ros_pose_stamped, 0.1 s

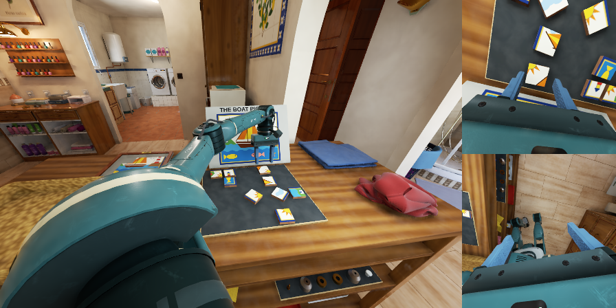R 357 -215 398, 0 0 -100, 0 -100 0, 110. L 526 489 70, -9 -21 -97, -93 37 1, 58. Base. Head 57 30. Camera 79 76 443, 47 73 -50, 84 -55 0
right_pose: {position: {x: 0.3573, y: -0.2145, z: 0.3982}, orientation: {x: 1.000, y: 0.000, z: 0.000, w: 0.000}}
right_gripper: {position: 0.1100}
left_pose: {position: {x: 0.5264, y: 0.4889, z: 0.0697}, orientation: {x: 0.556, y: -0.823, z: 0.063, w: 0.098}}
left_gripper: {position: 0.0581}
base: {forward: 0.0000, left: 0.0000, turn_left: 0.000}
head: {pan: 0.994, tilt: 0.523}

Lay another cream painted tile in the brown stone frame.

right_pose: {position: {x: 0.3571, y: -0.2144, z: 0.3982}, orientation: {x: 1.000, y: 0.000, z: 0.000, w: 0.000}}
left_pose: {position: {x: 0.5297, y: 0.4872, z: 0.0523}, orientation: {x: 0.550, y: -0.827, z: 0.062, w: 0.098}}
base: {forward: -0.0001, left: 0.0000, turn_left: 0.000}
